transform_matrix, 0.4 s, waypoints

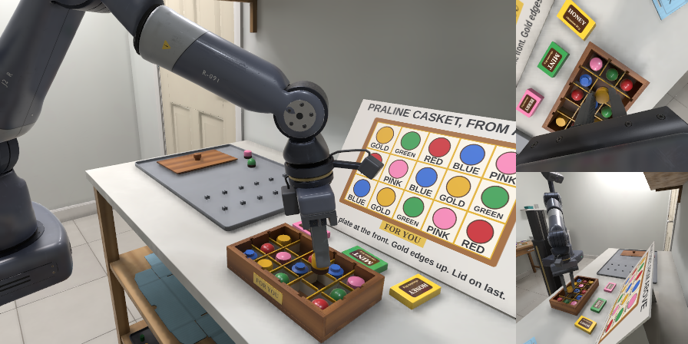R 415 -471 86, 12 -13 -98, -71 -71 0, 27. Base. Camera 9 -754 393, 65 68 -34, 72 -69 1
matrix: 0.698 -0.705 0.123 0.415 -0.694 -0.709 -0.127 -0.471 0.177 0.004 -0.984 0.086; gripper: 0.027
base: 0.000 0.000 0.000

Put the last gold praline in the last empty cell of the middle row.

matrix: 0.698 -0.705 0.122 0.416 -0.694 -0.709 -0.127 -0.469 0.176 0.004 -0.984 0.078; gripper: 0.024
